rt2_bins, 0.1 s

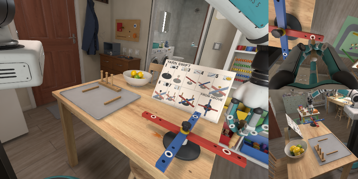R 660 -379 928, 0 0 -100, -37 -93 0, 11, tips 0 -11 147, 12 -4 146, 8 12 147, -9 12 147, -13 -4 146. Base. Camera 198 -474 1175, 50 77 -40, 85 -51 8

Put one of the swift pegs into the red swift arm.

0 129 129 128 128 128 128 255 128 128 128 128 128 128 128 128 128 128 128 128 128 128 128 128 128 128
